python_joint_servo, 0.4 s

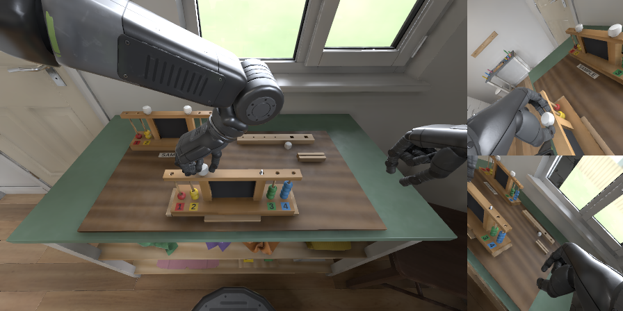R joints 140 92 -95 133 96 -83 28, 359 -329 224, 0 1 -100, 96 27 1, 5, tips 15 32 125, 16 61 125, 6 44 74, -10 40 66, -21 39 60. L joints 144 4 -121 101 123 -98 162, 412 72 180, 0 0 -100, -4 -100 0, 27, tips 16 -25 124, 24 -67 126, 6 -67 126, -10 -41 66, -22 -39 60. Torso joints 184. Base. Head 0 37. Camera 159 -3 487, 69 0 -72, 0 -100 0
right.servo_j([2.441, 1.610, -1.666, 2.315, 1.681, -1.453, 0.482])
right.gripper.move(0.005)
right.move_thumb(0.015, 0.032, 0.125)
right.move_index(0.016, 0.061, 0.125)
right.move_middle(0.006, 0.044, 0.074)
right.move_ring(-0.010, 0.040, 0.066)
right.move_little(-0.021, 0.039, 0.060)
left.servo_j([2.513, 0.071, -2.115, 1.765, 2.141, -1.715, 2.834])
left.gripper.move(0.027)
left.move_thumb(0.016, -0.025, 0.124)
left.move_index(0.024, -0.067, 0.126)
left.move_middle(0.006, -0.067, 0.126)
left.move_ring(-0.010, -0.041, 0.066)
left.move_little(-0.022, -0.039, 0.060)
torso.move(0.184)
base.move(0.000, 0.000, 0.000)
head.move(-0.001, 0.647)

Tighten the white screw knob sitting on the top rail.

right.move_thumb(0.014, 0.032, 0.125)
right.move_index(0.015, 0.061, 0.126)
right.move_little(-0.021, 0.039, 0.059)
left.servo_j([2.527, 0.114, -2.078, 1.859, 2.026, -1.670, 2.706])
left.gripper.move(0.007)
left.move_thumb(0.015, -0.029, 0.124)
left.move_index(0.023, -0.062, 0.125)
left.move_middle(0.006, -0.063, 0.125)
left.move_little(-0.021, -0.039, 0.059)
